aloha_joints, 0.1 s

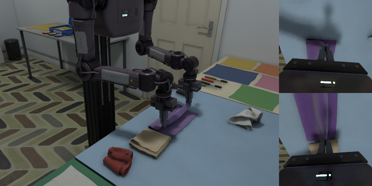R joints -1 4 -14 95 -46 -88 -30, 422 -105 850, 9 -1 -100, 100 0 9, 4. L joints -7 3 -17 100 14 -88 93, 422 147 849, 9 0 -100, 100 0 9, 5. Torso joints 860. Base. Camera 852 -871 1425, -54 72 -45, 80 61 2
[-0.118, 0.054, -0.295, 1.745, 0.245, -1.528, 1.624, 0.05, -0.011, 0.062, -0.247, 1.660, -0.806, -1.531, -0.516, 0.03, 0.860, 0.000, 0.000, 0.000]

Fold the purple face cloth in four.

[-0.109, 0.046, -0.289, 1.726, 0.243, -1.529, 1.619, 0.06, -0.002, 0.052, -0.236, 1.639, -0.809, -1.532, -0.525, 0.00, 0.860, 0.000, 0.000, 0.000]
